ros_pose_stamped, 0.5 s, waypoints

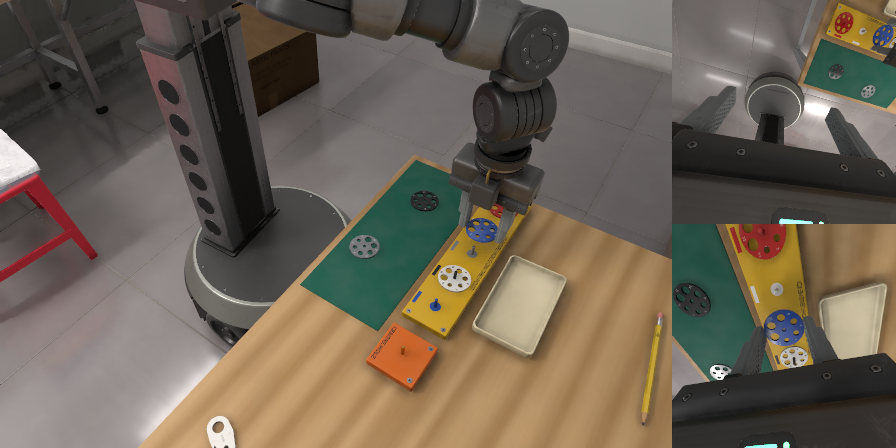R 644 -195 57, 0 0 -100, 100 -7 0, 47. L 526 35 301, 0 0 -100, 0 -100 0, 110. Camera 750 -732 628, -38 56 -74, 85 53 -4
right_pose: {position: {x: 0.6436, y: -0.1951, z: 0.0572}, orientation: {x: -0.730, y: -0.683, z: -0.001, w: 0.001}}
right_gripper: {position: 0.0466}
left_pose: {position: {x: 0.5264, y: 0.0346, z: 0.3008}, orientation: {x: 1.000, y: 0.000, z: 0.000, w: 0.000}}
left_gripper: {position: 0.1100}

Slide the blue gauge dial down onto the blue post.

right_pose: {position: {x: 0.6361, y: -0.3016, z: 0.0559}, orientation: {x: -0.731, y: -0.683, z: -0.002, w: 0.002}}
right_gripper: {position: 0.0376}
left_pose: {position: {x: 0.5263, y: 0.0338, z: 0.3008}, orientation: {x: 1.000, y: 0.000, z: 0.000, w: 0.000}}
